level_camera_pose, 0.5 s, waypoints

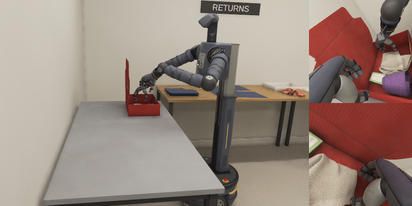R -92 527 2112, 1 100 9, -100 0 9, 54, tips 15 12 124, 21 81 126, 4 81 125, -13 81 121, -27 84 109. L -35 385 1863, -18 97 18, 68 26 -69, 38, tips 15 -21 124, 21 -73 125, 4 -73 125, -13 -74 122, -27 -76 110. Base. Camera 586, 1 25 97, 100 -3 0
R477632778501600509400500509054t500500500i500500500m500500500r500500500l500500500 L491596716482597518568526431038t500500500i500500500m500500500r500500500l500500500 B500500500

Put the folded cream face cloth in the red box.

R477642779501600509400500509037t500509500i500490500m500491500r500491500l500493500
